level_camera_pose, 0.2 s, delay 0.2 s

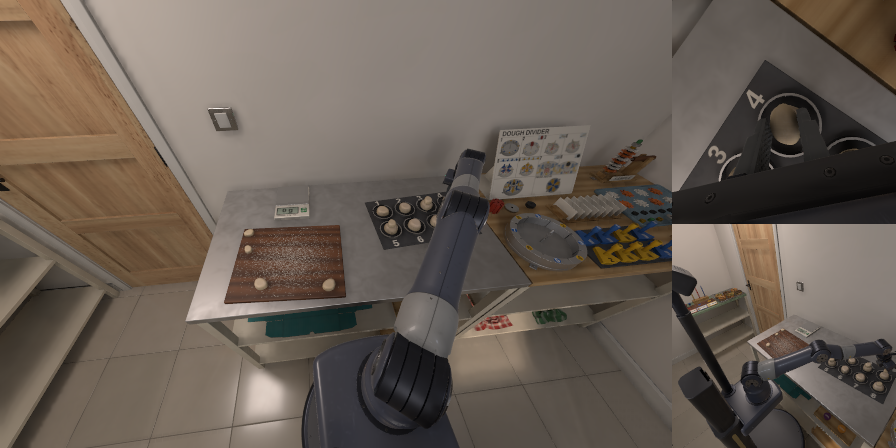R 507 628 752, 20 91 37, 88 0 -48, 29. Base. Head -10 48. Camera 707, 0 74 67, 100 0 0
R627657438520591537588500452029 B500500500 E500500

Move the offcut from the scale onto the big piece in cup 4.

R627660438520591537588500452028
